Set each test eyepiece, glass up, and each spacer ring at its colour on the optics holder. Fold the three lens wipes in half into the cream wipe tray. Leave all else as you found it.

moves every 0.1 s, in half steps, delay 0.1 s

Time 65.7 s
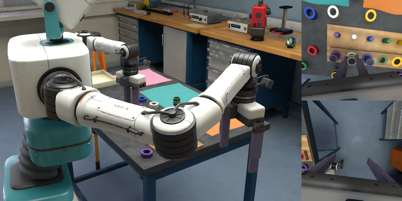C523 R559630458500600500535500406128e512580402 L479653582500600500573500432031e423587633

L500508500
L500508500
L500510500
L500508500
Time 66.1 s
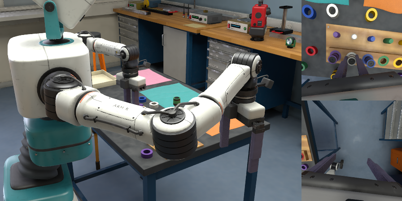C523 R559630458500600500535500406128e512580402 L479655582500600500573500432031e423588633

L500500500
hold
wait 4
L500500500500500500515
hold
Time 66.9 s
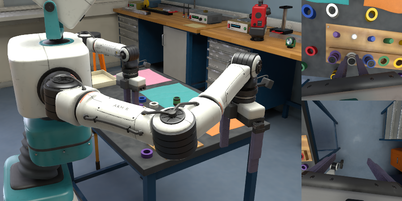C523 R559630458500600500535500406128e512580402 L479655582500600500573500432031e423588633

hold
hold
hold
hold
L500490500
